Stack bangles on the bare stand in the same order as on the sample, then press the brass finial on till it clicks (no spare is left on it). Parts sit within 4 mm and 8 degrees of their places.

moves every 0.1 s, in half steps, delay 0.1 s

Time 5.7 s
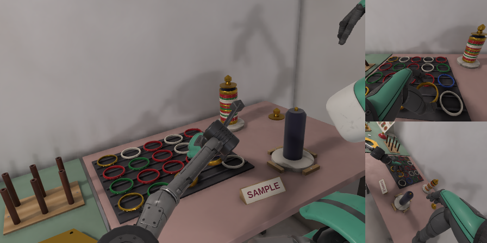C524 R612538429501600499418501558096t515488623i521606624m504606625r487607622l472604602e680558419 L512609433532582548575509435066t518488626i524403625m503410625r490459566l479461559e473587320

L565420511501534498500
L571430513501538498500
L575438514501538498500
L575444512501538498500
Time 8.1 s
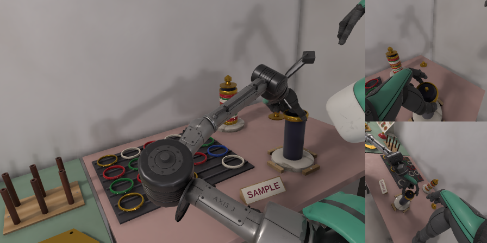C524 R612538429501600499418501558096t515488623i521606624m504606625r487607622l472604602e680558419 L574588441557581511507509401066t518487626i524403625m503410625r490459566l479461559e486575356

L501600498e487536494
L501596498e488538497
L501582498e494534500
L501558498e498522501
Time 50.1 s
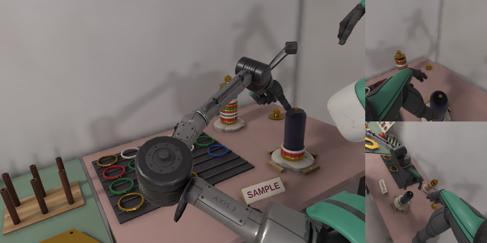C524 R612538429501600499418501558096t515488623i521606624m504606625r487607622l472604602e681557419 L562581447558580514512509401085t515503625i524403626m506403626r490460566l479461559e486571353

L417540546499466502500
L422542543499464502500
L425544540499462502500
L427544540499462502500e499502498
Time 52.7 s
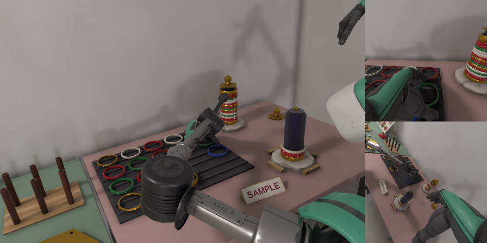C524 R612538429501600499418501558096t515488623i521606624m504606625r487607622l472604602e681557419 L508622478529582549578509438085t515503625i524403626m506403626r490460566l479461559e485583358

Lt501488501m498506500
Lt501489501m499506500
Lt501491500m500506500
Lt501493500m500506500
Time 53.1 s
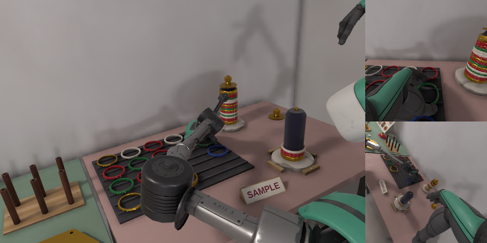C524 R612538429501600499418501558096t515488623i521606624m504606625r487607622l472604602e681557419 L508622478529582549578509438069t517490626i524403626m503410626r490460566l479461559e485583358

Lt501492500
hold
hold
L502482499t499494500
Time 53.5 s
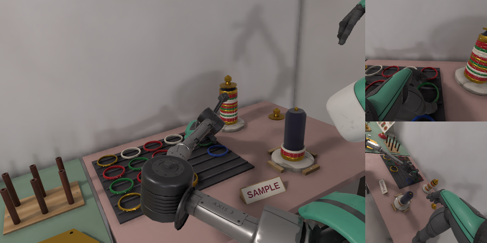C524 R612538429501600499418501558096t515488623i521606624m504606625r487607622l472604602e681557419 L508622478529582549578509438066t519488626i524403626m503410626r490460566l479461559e485583358

L505462497e503478497
L515438492500504500500
L527424485500508500500
L539418477501516498500
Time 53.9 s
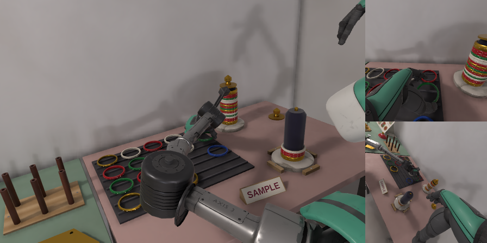C524 R612538429501600499418501558096t515488623i521606624m504606625r487607622l472604602e681557419 L509614478530582549577509437066t518488626i524403626m503410626r490460566l479461559e485579357

L549420472501522498500
L556426468500528500500e497472481
L564432463500532500500
L569436461500534500500
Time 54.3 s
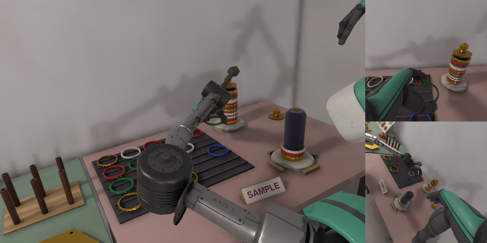C524 R612538429501600499418501558096t515488623i521606624m504606625r487607622l472604602e681557419 L521596471538582543565509425066t518488626i524403626m503410626r490460566l479461559e485573353

L573444460501534498500
L575450460501536498500
L576456458499536498500
L578460457501536498500e504488499
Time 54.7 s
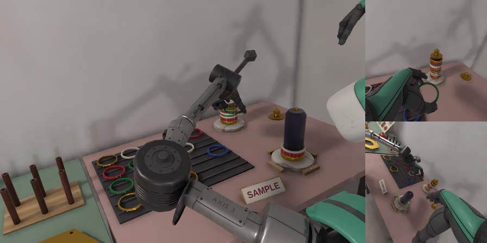C524 R612538429501600499418501558096t515488623i521606624m504606625r487607622l472604602e681557419 L537585462548581532544509411066t518488626i524403626m503410626r490460566l479461559e485571352

L582464456501536498500
L585470455501534498500
L585476455500532500500
L585482453500528500500
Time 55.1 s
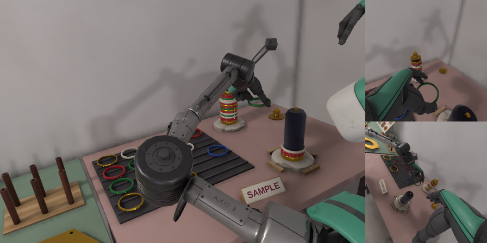C524 R612538429501600499418501558096t515488623i521606624m504606625r487607622l472604602e681557419 L553578453555581521524509403066t518488626i524403626m503410626r490460566l479461559e486570353

L585486455499524498500e513486512
L571494459499514498500e511486507
L554498469500506500500e509490506
L529500483e503496503
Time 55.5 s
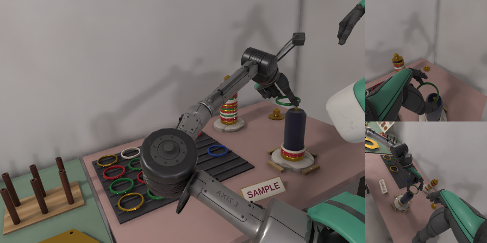C524 R612538429501600499418501558096t515488623i521606624m504606625r487607622l472604602e680558419 L570576444558581511507508401066t518488626i524403626m503410626r490460566l479461559e488568355

Le502496501
hold
hold
L498514499
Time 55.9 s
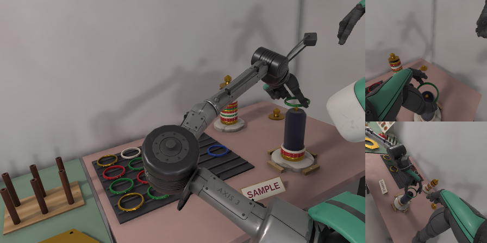C524 R612538429501600499418501558096t515488623i521606624m504606625r487607622l472604602e681557419 L574576442558581511507509401066t518488626i524403626m503410626r490460566l479461559e489567355

L498530499
L499540498
L500546500
L501558498
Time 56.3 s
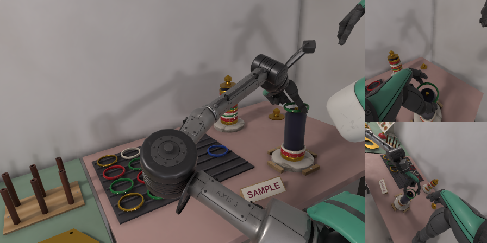C524 R612538429501600499418501558096t515488623i521606624m504606625r487607622l472604602e681557419 L574582442558581511507509401066t518488626i524403626m503410626r490460566l479461559e487570355

L501568498e489520495
L501576498e489526495
L501578498e488528497
L501574498e492526500
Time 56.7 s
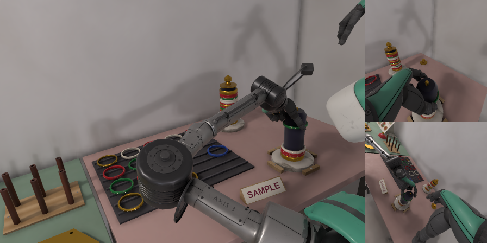C524 R612538429501600499418501558096t515488623i521606624m504606625r487607622l472604602e681558419 L574595442557581511507509401066t518488626i524403626m503410626r490460566l479461559e485574354

L501564498e494522500
L500548500e497518503
L500530500e498512501
L501512498e498506499
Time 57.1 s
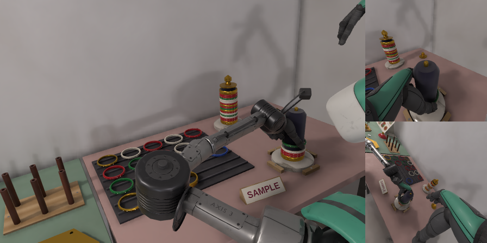C524 R612538429501600499418501558096t515488623i521606624m504606625r487607622l472604602e681558419 L574609442557581511507508401066t518488626i524403626m503410626r490460566l479461559e484579355

Le497502497
hold
hold
Lt499496500m500504500
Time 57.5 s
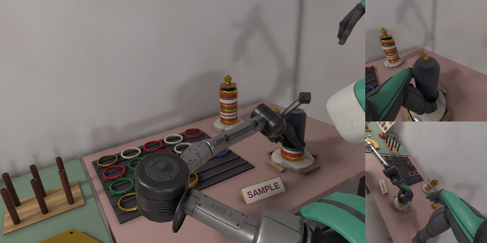C524 R612538429501600499418501558096t515488623i521606624m504606625r487607622l472604602e681558419 L574611441557581511507509401066t518488626i524403626m503410626r490460566l479461559e484579355

L500498500t500498500m500501500
L498490499t500501500m500499500
L494478500t500501500i500498500m500499500
L492456500t500502500i500497500m500498500
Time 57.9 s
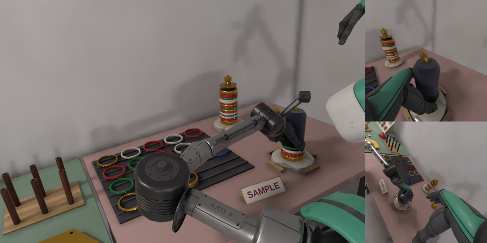C524 R612538429501600499418501558096t515488623i521606624m504606625r487607622l472604602e681558419 L573609442557581511507509401068t518489626i524402626m503409626r490460566l479461559e484579354

L492432500t500503500i500497500m500498500
L494408500t499509500m501494500e507466496
L496396501t498511499m502495499e513460497
L488396505t497510499i500502500m503496499e513464499
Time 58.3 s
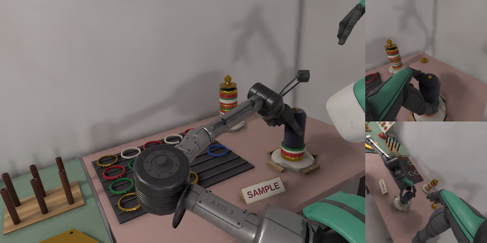C524 R612538429501600499418501558096t515488623i521606624m504606625r487607622l472604602e681557419 L572594442558581511507509401078t518494626i524399626m503405626r490460566l479461559e484575353

L470412511t498506499i500503500e509476498
L439454519500494500500t498504499i500503500
L412498528500486500500t499502499
L400524533500476500500
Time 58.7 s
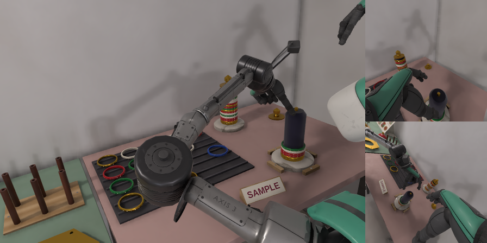C524 R612538429501600499418501558096t515488623i521606624m504606625r487607622l472604602e681557419 L563580444557581512510508401085t515503625i524403626m506402625r490460566l479461559e485570352

L400534533500472500500
L403540530500468500500e483514471
L403542530499464502500e485510471
L405542528499462502500e487510478
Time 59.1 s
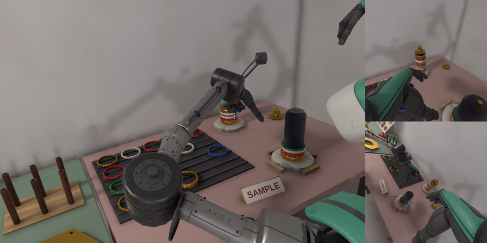C524 R612538429501600499418501558096t515488623i521606624m504606625r487607622l472604602e681558419 L538589453552581526534508406086t515503624i524403626m506402625r490460566l479461559e480575345

L405546528499462502500e490512483
L407546529499462502500e492508490
L407546531499462502500
L407544531501464502500
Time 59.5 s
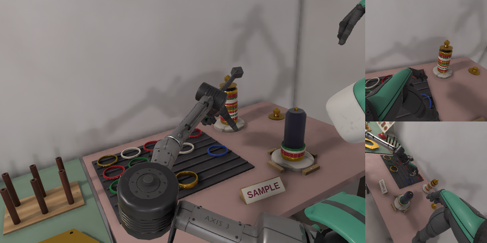C524 R612538429501600499418501558096t515488623i521606624m504606625r487607622l472604602e680558419 L518598459543582539558508419086t515503624i524403626m506402625r490460566l479461559e479577343

L407548531499466502500
L407550529499468502500
L411546530499472502500
L422540527500480500500e502510509
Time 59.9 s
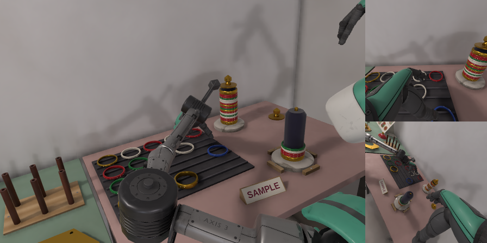C524 R612538429501600499418501558096t515488623i521606624m504606625r487607622l472604602e680558419 L497609466532582547575508434086t515503624i524403626m506402625r490460566l479461559e479581344

L440532521502488501500
L466514510
hold
L500498500
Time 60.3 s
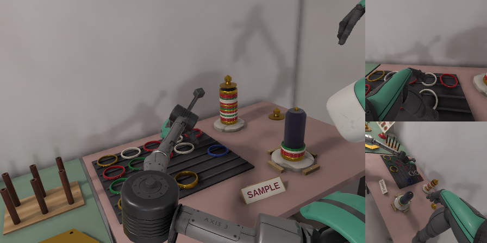C524 R612538429501600499418501558096t515488623i521606624m504606625r487607622l472604602e681557419 L489613469530582549578509438086t515503624i524403626m506402625r490460566l479461559e479582345

hold
L500502500
L501520498
L499540496
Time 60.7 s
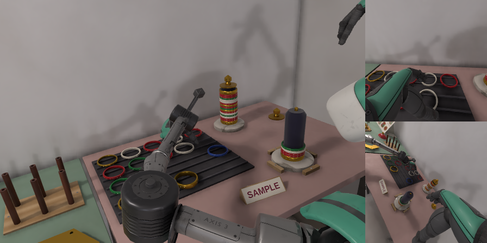C524 R612538429501600499418501558096t515488623i521606624m504606625r487607622l472604602e681557419 L489614469530582549578509438086t515503624i524403626m506402625r490460566l479461559e479583345

L501542496
L501530498
L501514498
hold
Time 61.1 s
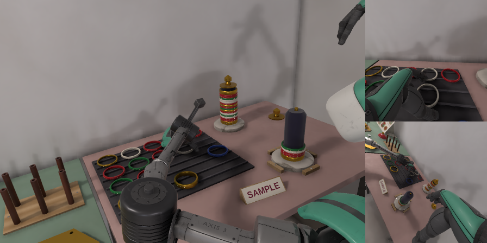C524 R612538429501600499418501558096t515488623i521606624m504606625r487607622l472604602e681557419 L489621468530582549578509438086t515503624i524403626m506402625r490460566l479461559e478586345

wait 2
Lt502490501m498506500
Lt502488501
Lt502488501m498506500
Lt501489501m499505500
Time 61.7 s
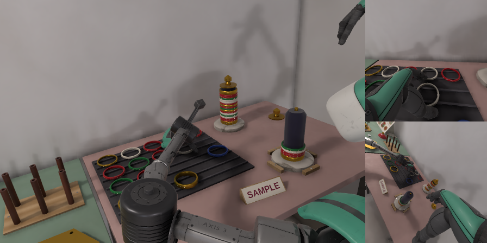C524 R612538429501600499418501558096t515488623i521606624m504606625r487607622l472604602e681557419 L489622468530582549578509438074t517494625i524403626m504408625r490460566l479461559e478586345

Lt501491500m500505500
Lm500505500
Lt501494500m500506500
Lt500494500
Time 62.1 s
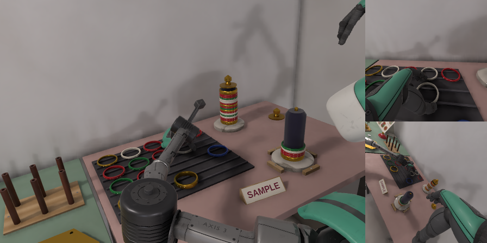C524 R612538429501600499418501558096t515488623i521606624m504606625r487607622l472604602e681557419 L489622468530582549578509438067t518488626i524403626m504410625r490460566l479461559e478586345

hold
hold
L502482501
L506464500
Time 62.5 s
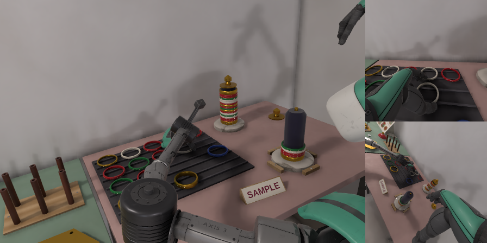C524 R612538429501600499418501558096t515488623i521606624m504606625r487607622l472604602e681557419 L489621468530582549578509438066t518487626i524403626m503410626r490460566l479461559e478586345

L518440495500502500500e504470499
L532426488498506499500
L548418484500512500500
L561422481500520500500
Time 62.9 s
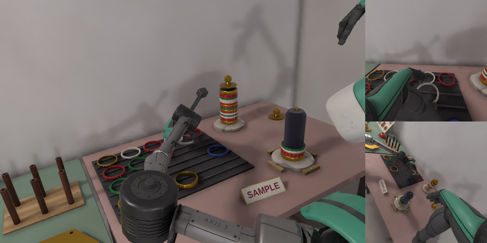C524 R612538429501600499418501558096t515488623i521606624m504606625r487607622l472604602e681557419 L494608467531582548576508436066t518487626i524403626m503410626r490460566l479461559e479580344

L568430477500524500500
L575436475500526500500
L580442474500528500500
L582448474500532500500e506482500
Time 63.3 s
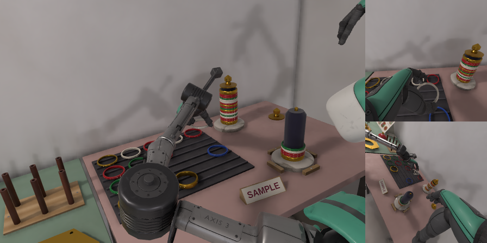C524 R612538429501600499418501558096t515488623i521606624m504606625r487607622l472604602e681558419 L509594462539582542564509424066t518487626i524403626m503410626r490460566l479461559e479576343

L584454473501532498500e508478502
L586456474501532498500
L588460472499534498500
L590464473499534498500
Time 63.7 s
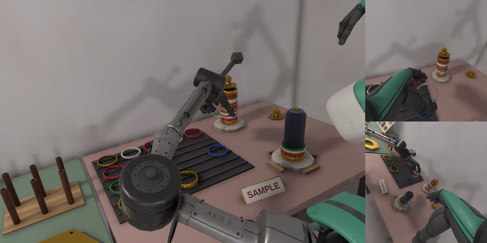C524 R612538429501600499418501558096t515488623i521606624m504606625r487607622l472604602e681558419 L528584456548582532545509411066t518487626i524403626m503410626r490460566l479461559e481573345

L590470473501532498500
L593474471500530500500
L595478472500528500500e515484521
L595482472501526498500
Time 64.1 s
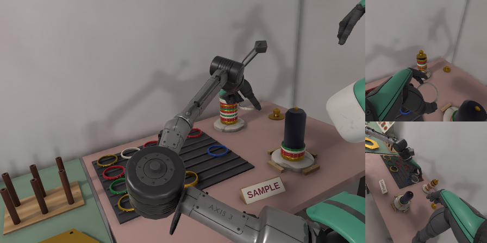C524 R612538429501600499418501558096t515488623i521606624m504606625r487607622l472604602e681557419 L548578450554582520523508403066t518487626i524403626m503410626r490460566l479461559e484570349

L595486470501524498500
L593492471500520500500
L579496476500512500500
L559498481501506498500
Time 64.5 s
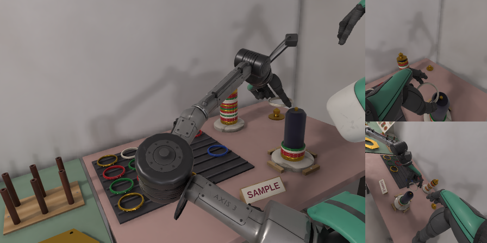C524 R612538429501600499418501558096t515488623i521606624m504606625r487607622l472604602e681557419 L568576443557582511508509401066t518487626i524403626m503410626r490460566l479461559e488568355

L532500488
hold
hold
hold
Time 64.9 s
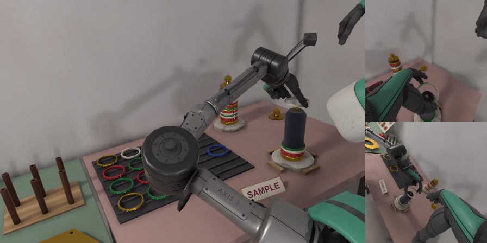C524 R612538429501600499418501558096t515488623i521606624m504606625r487607622l472604602e681557419 L574576442558581511506509401066t518487626i524403626m503410626r490460566l479461559e489567356

L499514498e497500495
L499530498e492506492
L499546498e489514493
L499558498e490520497
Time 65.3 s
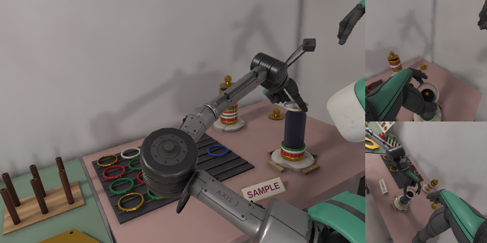C524 R612538429501600499418501558096t515488623i521606624m504606625r487607622l472604602e681558419 L574582441558581511506509401066t518487626i524403626m503410626r490460566l479461559e487569354

L501576498e486526496
L501590498e485528496
L501590498
L499582498
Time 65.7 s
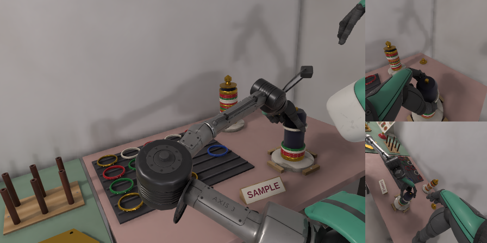C524 R612538429501600499418501558096t515488623i521606624m504606625r487607622l472604602e681557419 L574597441558581511506509401066t518487626i524403626m503410626r490460566l479461559e485573354

L498562499
L501540498
L501520498
hold
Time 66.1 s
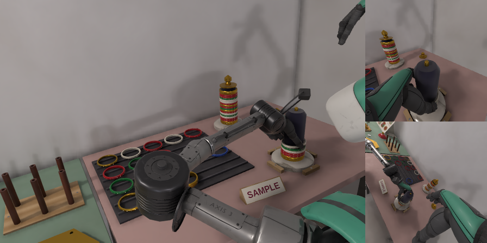C524 R612538429501600499418501558096t515488623i521606624m504606625r487607622l472604602e681557419 L573609441558581511506509401066t519487626i524403626m503410626r490460566l479461559e484579354

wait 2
Lt500497500m500503500
L500498500t499500500m499500500
L498490499t500501500i500499500m500499500
L494478498t500502500i500498500m500498500
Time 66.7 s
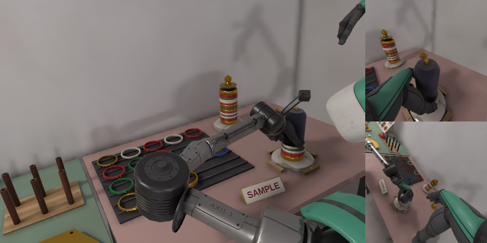C524 R612538429501600499418501558096t515488623i521606624m504606625r487607622l472604602e681558419 L573609441557581511506509401067t519488626i524403626m503409626r490460566l479461559e484579354

L492454500t500503500i500497500m500498500
L492430500t499507500i500496500m500495500e504472493
L496408499t498511500m502495500e509464498
L496396501t498511499i500501500e513460497
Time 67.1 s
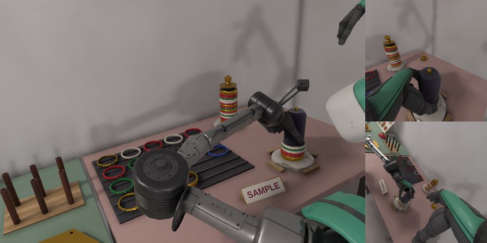C524 R612538429501600499418501558096t515488623i521606624m504606625r487607622l472604602e681557419 L572598441558581511506509401076t518493626i524398626m503405626r490460566l479461559e484574353

L478404504t498508499m503498500
L454424508i500501500
L426462513500492500500t499502499i500497498
L403498515500486500500i500496498
